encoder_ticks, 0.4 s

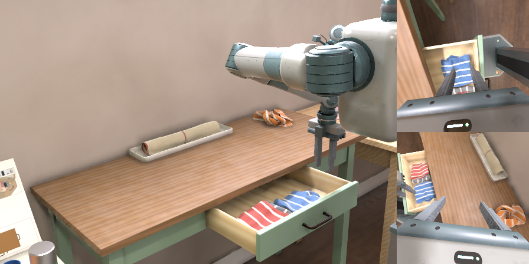R joints 100 71 -109 106 111 -51 -38, 598 -346 1100, 25 51 -83, 89 -45 -1, 107. L joints 86 -12 -119 107 77 -65 33, 341 -150 899, 0 1 -100, -100 1 0, 45. Torso joints 842. Base. Camera -589 1182 1622, 73 -59 -34, -64 -77 -4
3187,2853,804,3253,3313,1469,1618,107,3022,1907,693,3269,2920,1311,2427,45,842,0,0,2048

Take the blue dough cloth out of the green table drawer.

3163,2847,813,3226,3415,1496,1475,110,2877,1905,689,3175,2820,1266,2387,45,840,0,0,2048
